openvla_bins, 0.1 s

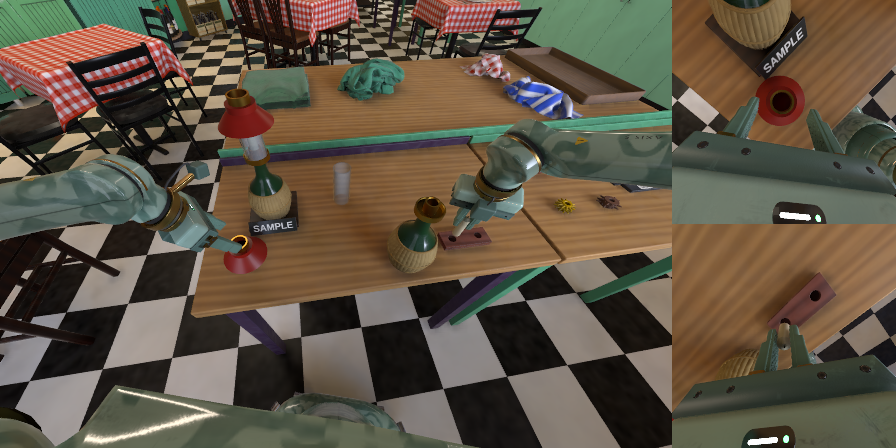R 293 -5 535, 5 50 86, 93 30 -23, 17. L -232 24 495, 31 34 89, 65 60 -46, 68. Camera 506, 0 -61 -80

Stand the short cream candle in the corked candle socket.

125 119 114 128 128 128 0 128 128 128 128 128 128 157
